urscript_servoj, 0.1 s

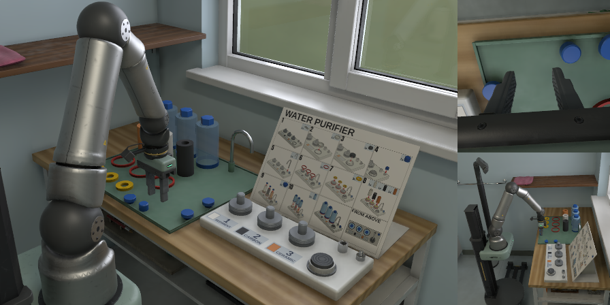R joints -29 23 1 122 -1 35 30, 406 209 77, 0 0 -100, -1 100 0, 44. Torso joints 470. Base. Camera -339 -760 765, 66 62 -42, 69 -72 2
servoj([-0.4989, 0.4095, 0.0250, 2.1252, -0.0208, 0.6095, 0.5251])
rq_move(154)
set_torso([0.470])
set_base([0.000, 0.000, 0.0000])

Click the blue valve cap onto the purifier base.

servoj([-0.5767, 0.4549, 0.0323, 2.0843, -0.0236, 0.6023, 0.6111])
